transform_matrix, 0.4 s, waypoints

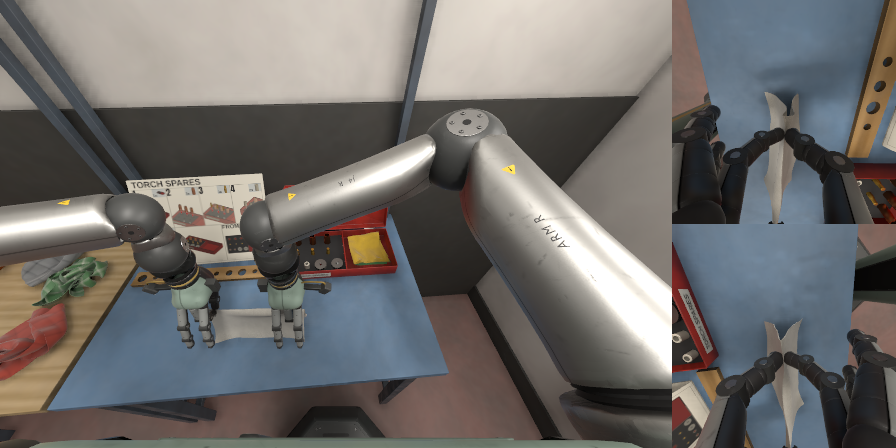R 379 108 122, 0 0 -100, -100 -1 0, 0, tips 0 -10 146, 23 77 145, 0 7 147, -23 78 145. L 379 309 123, -1 1 -100, 100 1 -1, 0, tips 0 10 145, 23 -78 145, 0 -7 147, -23 -78 145. Base. Head 0 45. Camera 136 3 669, 70 0 -71, 0 -100 0
right matrix: 0.011 -1.000 -0.002 0.379 -1.000 -0.011 -0.003 0.108 0.003 0.002 -1.000 0.122; gripper: 0.000; thumb: 0.000 -0.010 0.146; index: 0.023 0.077 0.145; middle: 0.000 0.007 0.147; ring: -0.023 0.078 0.145
left matrix: -0.007 1.000 -0.006 0.379 1.000 0.007 0.006 0.309 0.006 -0.006 -1.000 0.123; gripper: 0.000; thumb: 0.000 0.010 0.145; index: 0.023 -0.078 0.145; middle: 0.000 -0.007 0.147; ring: -0.023 -0.078 0.145
base: 0.000 0.000 0.000
head: 0.000 0.786

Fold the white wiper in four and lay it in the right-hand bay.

right matrix: 0.011 -1.000 -0.003 0.379 -1.000 -0.011 -0.002 0.106 0.002 0.003 -1.000 0.144; thumb: 0.000 0.002 0.141; index: 0.023 0.078 0.145; middle: 0.000 -0.009 0.140; ring: -0.023 0.077 0.145
left matrix: -0.009 1.000 -0.009 0.379 1.000 0.009 0.008 0.308 0.008 -0.009 -1.000 0.145; thumb: 0.000 0.000 0.141; index: 0.023 -0.079 0.145; middle: 0.000 0.007 0.140
